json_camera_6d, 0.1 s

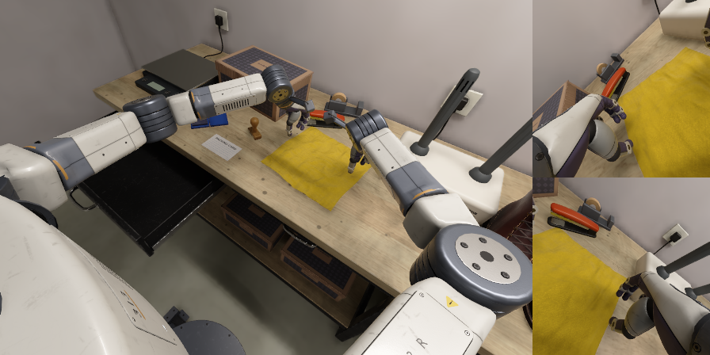R 269 -39 736, -4 65 76, 68 -54 50, 39, tips 15 20 124, 23 74 125, 6 74 125, -10 40 66, -21 39 60. L 99 -164 832, -5 65 76, -69 53 -49, 39, tips 15 -20 124, 24 -74 125, 7 -74 125, -10 -40 66, -21 -39 60. Base. Camera 1510, 3 -64 -77
{"right": {"position": [0.269, -0.039, 0.736], "rotation": [-0.729, -0.540, 0.421, 0.684, -0.535, 0.496], "gripper": 0.039, "thumb": [0.015, 0.020, 0.124], "index": [0.023, 0.074, 0.125], "middle": [0.006, 0.074, 0.125], "ring": [-0.010, 0.040, 0.066], "little": [-0.021, 0.039, 0.060]}, "left": {"position": [0.099, -0.164, 0.832], "rotation": [0.724, 0.548, -0.418, -0.688, 0.531, -0.495], "gripper": 0.039, "thumb": [0.015, -0.020, 0.124], "index": [0.024, -0.074, 0.125], "middle": [0.007, -0.074, 0.125], "ring": [-0.010, -0.040, 0.066], "little": [-0.021, -0.039, 0.060]}, "base": [0.000, 0.000, 0.000]}

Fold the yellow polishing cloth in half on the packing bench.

{"right": {"position": [0.268, -0.030, 0.747], "rotation": [-0.728, -0.541, 0.421, 0.684, -0.535, 0.496], "gripper": 0.040, "thumb": [0.015, 0.020, 0.124], "index": [0.023, 0.074, 0.125], "middle": [0.006, 0.075, 0.125], "ring": [-0.010, 0.040, 0.067], "little": [-0.021, 0.040, 0.060]}, "left": {"position": [0.097, -0.157, 0.844], "rotation": [0.725, 0.548, -0.419, -0.688, 0.532, -0.495], "gripper": 0.039, "thumb": [0.015, -0.019, 0.124], "index": [0.023, -0.074, 0.125], "middle": [0.007, -0.074, 0.125], "ring": [-0.010, -0.040, 0.065], "little": [-0.021, -0.039, 0.060]}, "base": [0.000, 0.000, 0.000]}
